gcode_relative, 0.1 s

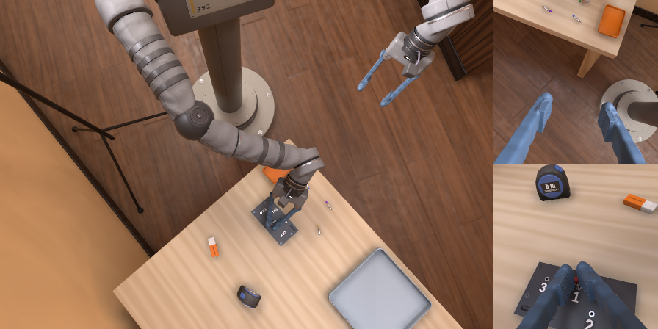R 701 -44 45, 56 -55 -62, -70 -71 1, 5. L 441 328 246, 24 -34 -91, -82 -57 0, 60. Camera 637 -111 1053, -14 5 -99, 32 95 0

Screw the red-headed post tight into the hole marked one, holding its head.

T1 G91 G1 X0.2 Y-0.4 Z0.0 A0.0 B0.0 C0.0 S16.5
